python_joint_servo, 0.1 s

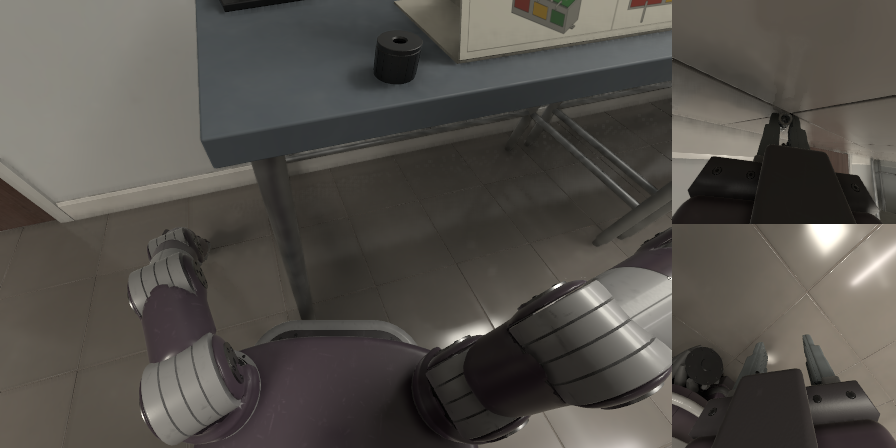R joints 65 19 50 106 2 5 -51, 178 -438 184, 1 -1 -100, -28 -96 0, 52. L joints 30 91 22 40 53 -22 147, 539 543 19, 40 57 -72, -82 58 1, 16. Torso joints 73. Base. Head 0 55. Camera 13 0 938, 57 0 -82, 0 -100 0
right.servo_j([1.134, 0.324, 0.867, 1.847, 0.040, 0.095, -0.893])
right.gripper.move(0.052)
left.servo_j([0.527, 1.581, 0.380, 0.690, 0.920, -0.377, 2.570])
left.gripper.move(0.016)
torso.move(0.073)
base.move(0.000, 0.000, 0.000)
head.move(0.001, 0.959)

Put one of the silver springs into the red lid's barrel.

left.servo_j([0.527, 1.578, 0.382, 0.691, 0.919, -0.378, 2.571])
left.gripper.move(0.012)
head.move(0.004, 0.960)
